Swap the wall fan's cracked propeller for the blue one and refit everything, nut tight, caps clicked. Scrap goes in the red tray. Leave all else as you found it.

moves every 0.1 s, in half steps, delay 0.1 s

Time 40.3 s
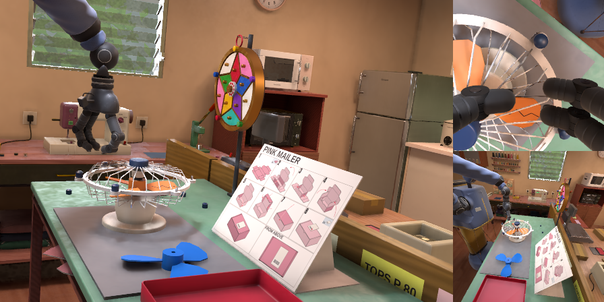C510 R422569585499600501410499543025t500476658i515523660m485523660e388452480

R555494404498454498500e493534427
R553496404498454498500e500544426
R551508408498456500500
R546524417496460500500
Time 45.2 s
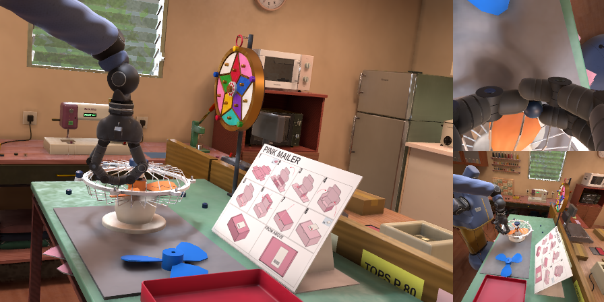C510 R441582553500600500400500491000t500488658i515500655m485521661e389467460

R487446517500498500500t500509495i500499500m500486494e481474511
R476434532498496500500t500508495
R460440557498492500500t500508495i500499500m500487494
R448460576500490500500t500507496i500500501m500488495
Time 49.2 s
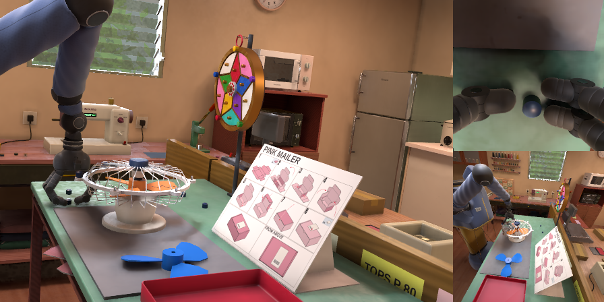C510 R389622629500600500410500456025t500476658i515521660m485526660e417472545

hold
Rm500499500
R498500500
hold
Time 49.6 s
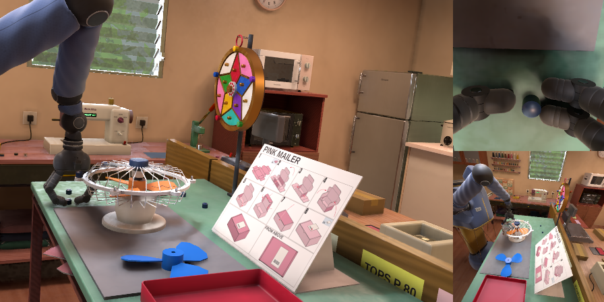C510 R389622629500600500410500456024t500476658i515522660m485523660e417472545

hold
hold
R498486502i500501500m500501500
R498472502
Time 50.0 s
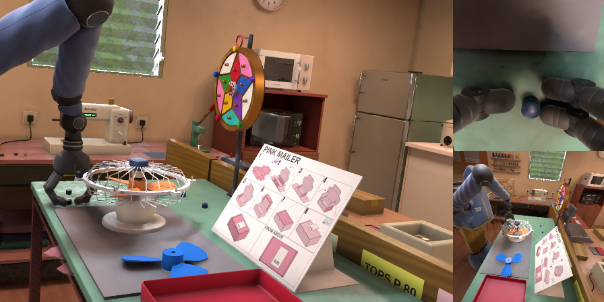C510 R389621629500600500410500456024t500476658i515522660m485522660e417472544

R498446502
R498422502e468454466
R498404500e459444457
R498398500e457446453
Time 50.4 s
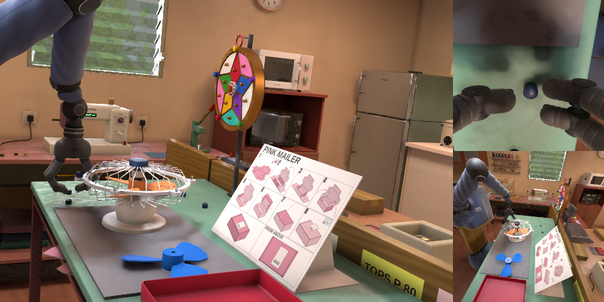C510 R389609629500600500410500456024t500476658i515522660m485523660e413466540

R501396492500494500500e456448447
R507398482498486500500e456452441
R513406465498474500500e455456426
R520420447498462502500e456464414
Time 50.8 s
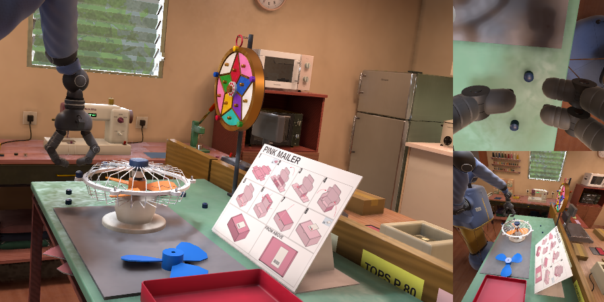C510 R391585625500600500415501447025t500476658i515523660m485523660e400452524

R527438428500450502500e459474403
R532456416498442500500
R535476408498436500500
R535490408498432500500e475502406
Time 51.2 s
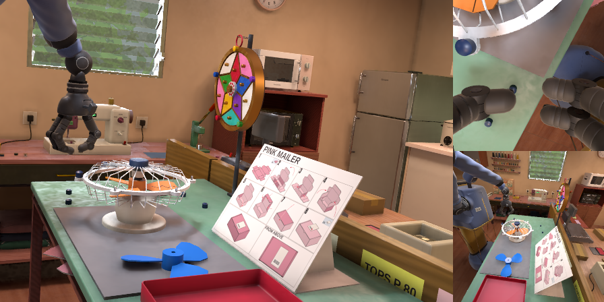C510 R397575607500600501444500417025t500476658i515523660m485523660e392448503

R535498406498432500500e475506410
R533500406498434498500e474510414
R531506414498440498500e480514422
R525510428498448500500e487516439
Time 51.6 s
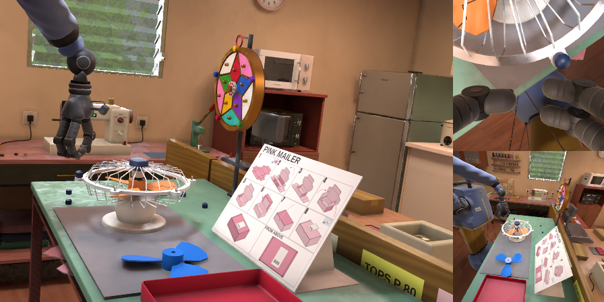C510 R405576587500600501489501401025t500476658i515523660m485523660e387450484

R517514455498466500500e495514464
R508516479498482498500
R500510494498492498500
hold
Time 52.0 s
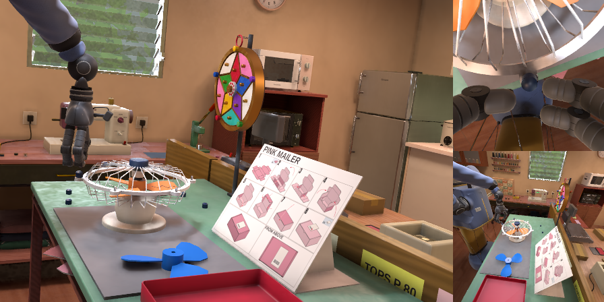C510 R408579580500600501506501400025t500476658i515523660m485523660e386452479

hold
R496506504
R496516506m500499500
R498524506
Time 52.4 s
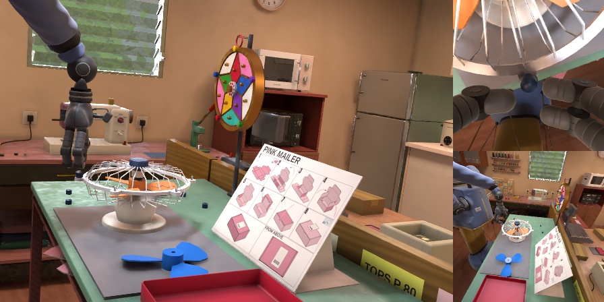C510 R407581581500600500506500400025t500476658i515523660m485523660e387453480

R498528504
R498524502t500501500i500499500
R496514502
R496506502
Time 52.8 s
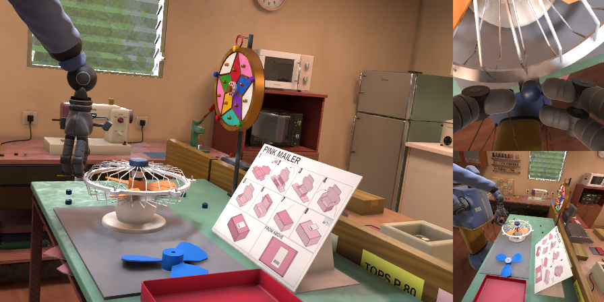C510 R407586581500600500506500400023t500477658i515522660m485522660e391455481

hold
hold
Rt500503501i500496501m500496500
Rt500504501m500495500
Rt500504500i500495500m500495500
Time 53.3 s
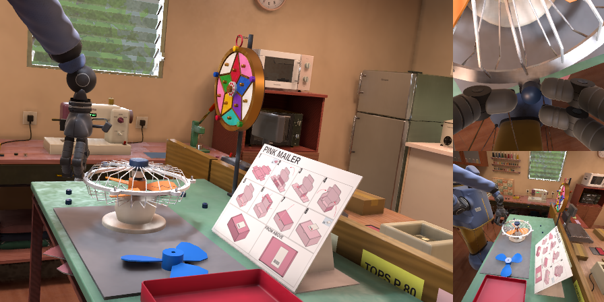C510 R407586581500600500506500400018t500479659i515520660m485520660e391455481

Rt500504500i500499500m500495500
Rt500503500m500495500
Rt500503500m500495500
Rt500499500m500495500
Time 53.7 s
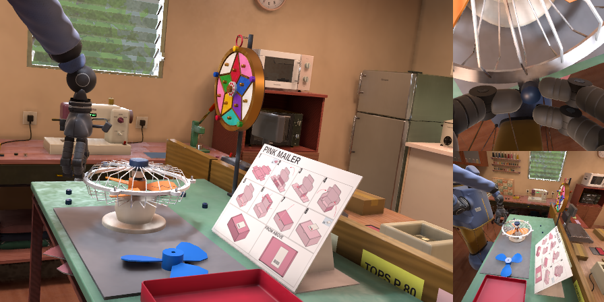C510 R407586581500600500506500400012t500482659i515519661m485515660e391455481

Rm500495500
Rm500495500
Rt500501499i500499499m500500499
Rt500506496i500494497m500497497
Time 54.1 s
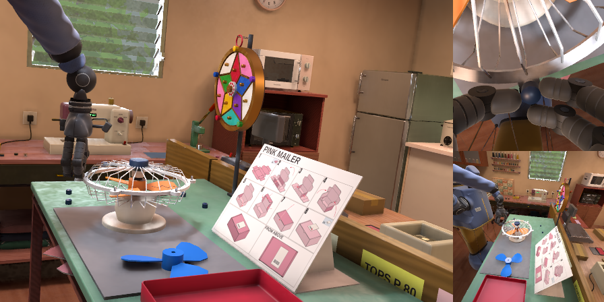C510 R407586581500600500506500400010t500481659i515519661m485509660e391455481

Rt500513493i500489495m500493495
R498494502t500513493i500488494m500491495
R498480502t500508496i500491496m500496498e488492495
R498468500t500507497m500500501
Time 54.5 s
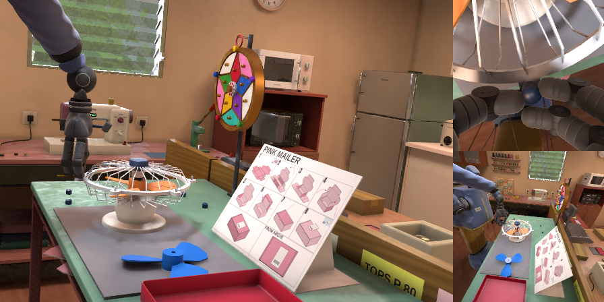C510 R407586581500600500506500400003t500485658i515519661m485503655e391455481

R498472500t500508496i500488495m500500501
Ri500488494
Rt500510495i500486494m500497499
Rm500497499
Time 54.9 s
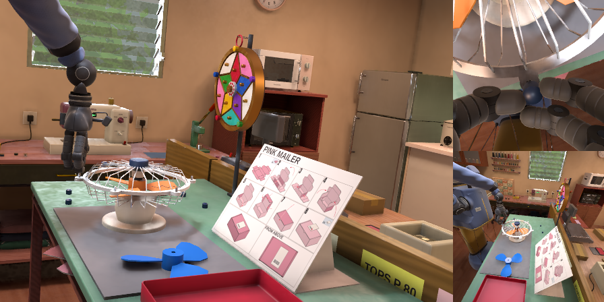C510 R407582581500600500506500400002t500486658i515519661m485502656e388453480

R498494504
R496484502t500508496i500487494m500500501
R496472504t500506497i500488495m500501501
R491454515500506500500i500489495
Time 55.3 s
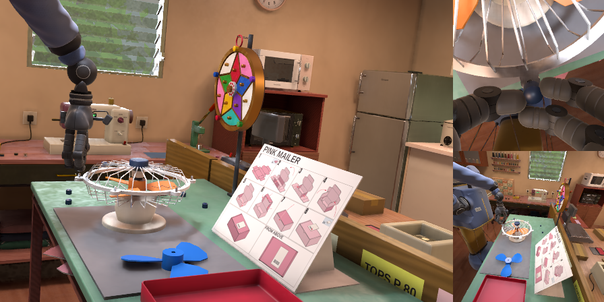C510 R407581581500600500506500400002t500486658i515519661m485501656e388453480

R485442535500516500500t500505497m500501501e479474518
R475460564498528500500m500501501e496474550
R467490588498540500500e522486578
R464514600500544500500t500506497i500488495e537498589
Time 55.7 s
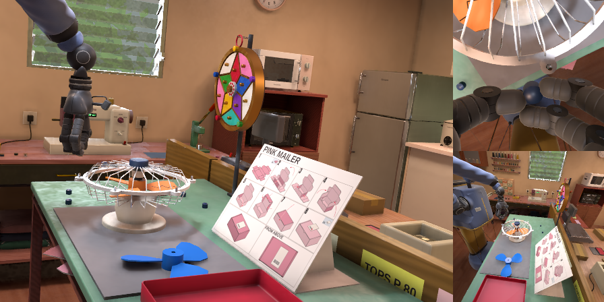C510 R404572590500600500491500400002t500486658i515519661m485502657e385448485

R464522600502544500500e539502591
R463526597502544500500i500488494e539508593
R463528595502544500500e539512595
R461530595502544500500e537518597
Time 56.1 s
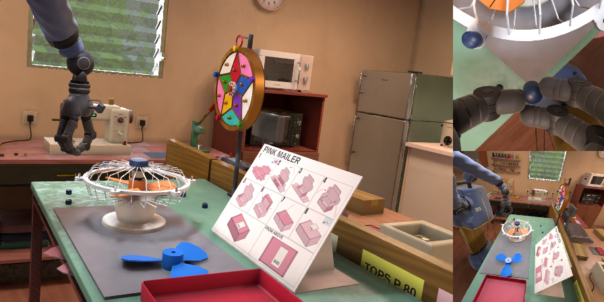C510 R396578614500600499456499410002t500486658i515519661m485502657e394447512

R463530595502544500500e535520597
R465536596502544500500e533524599
R465542592502542500500e531530599
R467552586502538500500e531538597
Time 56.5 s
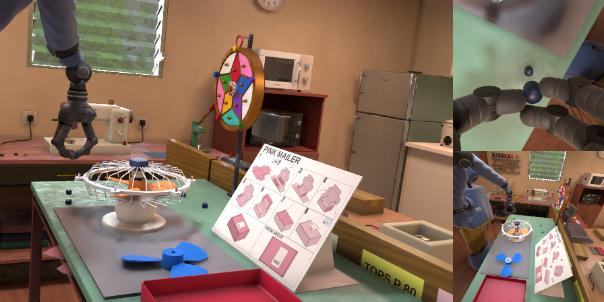C510 R389586634500600499429499429002t500486658i515519661m485502657e400451535

R470562576502534500500e533544593
R478578556502526500500e538552581
R485590539502518498500e541560569
R491598519502510498500e540562553
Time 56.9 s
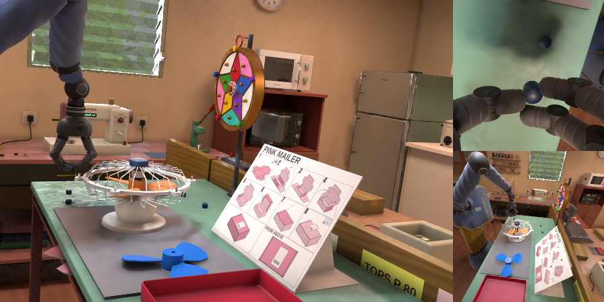C510 R384602647500600499417499445002t500486658i515519661m485502657e407461554

R496594506e539560541
R498574500e532548528
R498552500e523536518
R498534500e515524511
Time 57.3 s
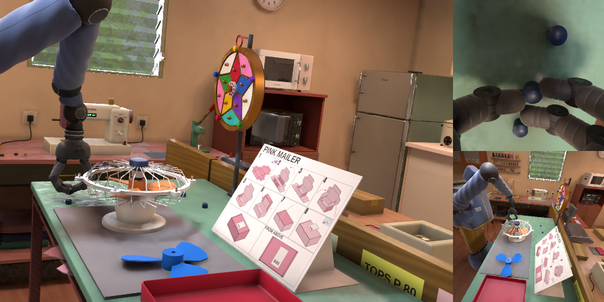C510 R384618647500600500416500446002t500486658i515519661m485502657e412470560

R498520500t500504498i500491496e510516507
R498508502t500501500i500497499e506508500
Rt500499500i500501500m500501500e504506498
Rt500498500i500502500m500502500
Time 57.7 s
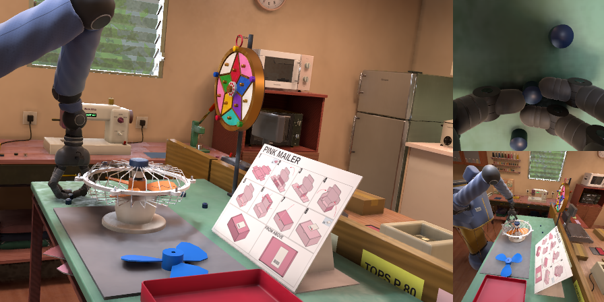C510 R384622647500600500416500446003t500485659i515519661m485502657e414473562

Rt500497499i500504500m500504500
Rt500496499i500505500m500505500
Rt500490501i500509500m500516501
Rt500493501i500509500m500516502
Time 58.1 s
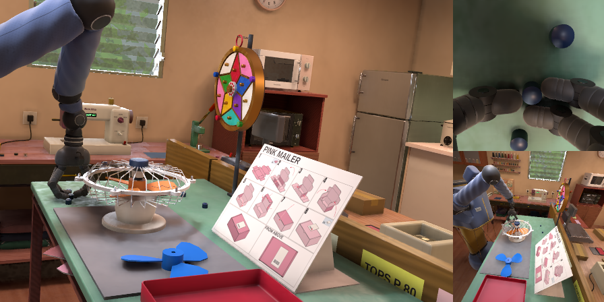C510 R384622647500600500416500446014t500480658i515523660m485509658e414473562

Rt500496500i500508500m500513502
Rt500499500i500506500
hold
Ri500502500m500501501
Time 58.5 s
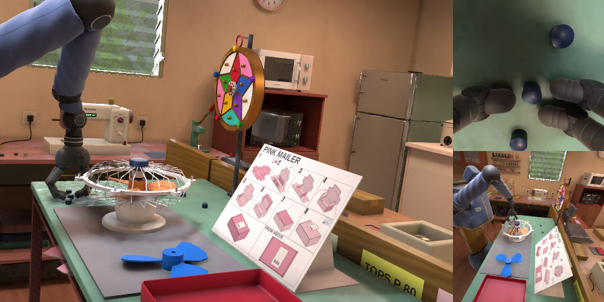C510 R384622647500600500416500446028t500476658i515531660m485521659e414473562

Rt500501500i500500501
hold
Ri500498501
R498496502t500497500i500501500m500503500
R498486502i500501500
R498472502i500499500
R500446500i500496500
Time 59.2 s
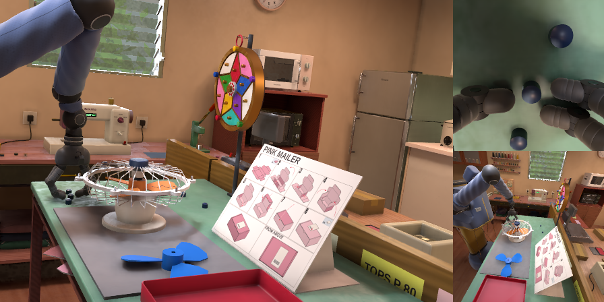C510 R384621647500600500416500446031t500474658i515531660m485524660e414473562

R502422498i500494500e477454462
R509406491e470444448
R519402483e469446437
R534406474e473454428
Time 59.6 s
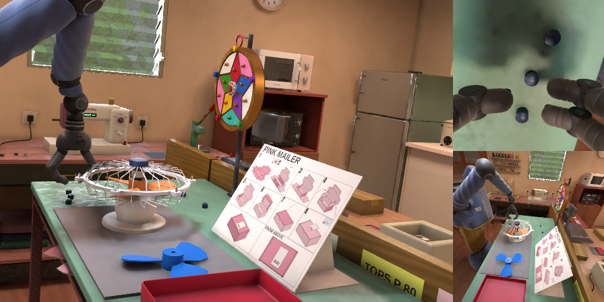C510 R385606646500600500416501446030t500473658i515526660m485525660e409464554

R545414465e478462424
R555426456e482470422
R562436450498498500500e484476423
R568444447e486482425
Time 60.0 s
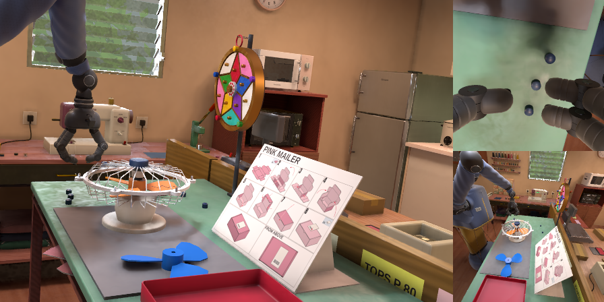C510 R396586637500600501416500446030t500473658i515525660m485525660e402454534

R570452443e485486429
R568466445e489492439
R562478450e494496451
R540496469e502504472
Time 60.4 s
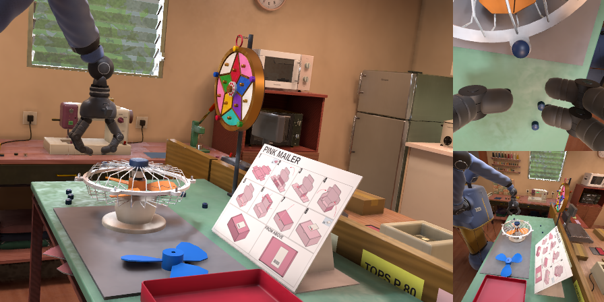C510 R411578625500600501416500445030t500473658i515525660m485525660e400452520

R519510485e507508488
R504512496e506506500
hold
hold
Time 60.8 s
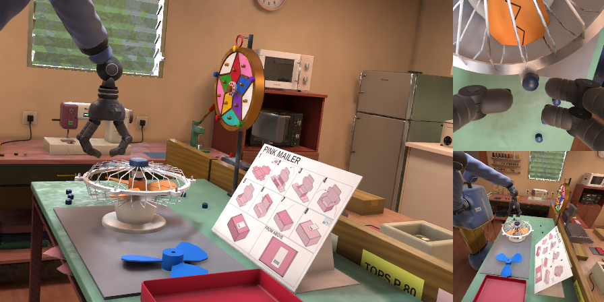C510 R416579622500600500416500445030t500473658i515525660m485525660e400452518

hold
R498506502t500503500i500497500m500497500
R500516502t500501499i500498499m500498499
R500526504t500506497i500494497m500494497
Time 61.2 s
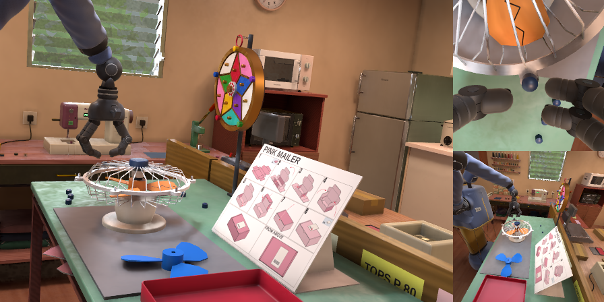C510 R416580621500600500416500445027t500474658i515524660m485524660e401453519

R498528504t500501500i500499500m500499500
R496524502t500505498i500495498m500495498
R496514500t500499502i500501502m500501502
R498506502t500502500i500498500m500498500
